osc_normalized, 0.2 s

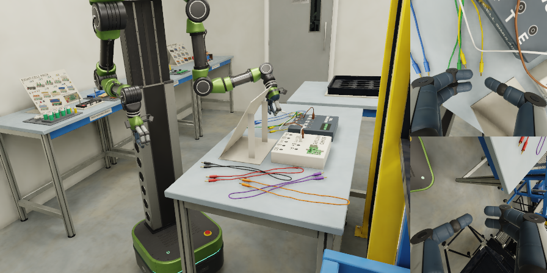R 258 -220 962, 55 0 -84, 84 0 55, 18, tips 0 -19 130, 12 17 131, -12 17 131. L 323 503 958, 1 4 -100, 96 -29 0, 19, tips 0 18 130, 12 -18 131, -12 -18 130. Base. Camera 1527 -695 1505, -79 50 -36, 55 83 -7

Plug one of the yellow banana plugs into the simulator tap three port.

[0.002, 0.001, 0.000, 0.000, 0.000, 0.000, 0.70, 0.000, 0.000, 0.000, 0.000, 0.000, 0.000, 0.000, 0.000, 0.000, 0.025, -0.017, -0.155, -0.064, 0.052, 0.079, 0.70, 0.000, 0.000, 0.000, 0.000, 0.000, 0.000, 0.000, 0.000, 0.000, 0.000, 0.000, 0.000]
